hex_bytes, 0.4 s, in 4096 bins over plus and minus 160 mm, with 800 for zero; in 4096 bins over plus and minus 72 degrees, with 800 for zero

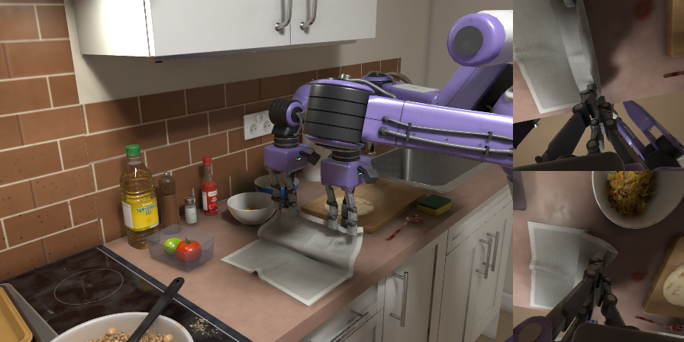R 63 456 1121, -1 100 0, 71 1 70, 0. L 191 456 988, 0 100 0, 71 0 70, 0. Camera 562, -1 30 95, 100 4 0

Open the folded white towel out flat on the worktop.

7FDAA5AB1800800800F6A801A54AC1800800800F7D
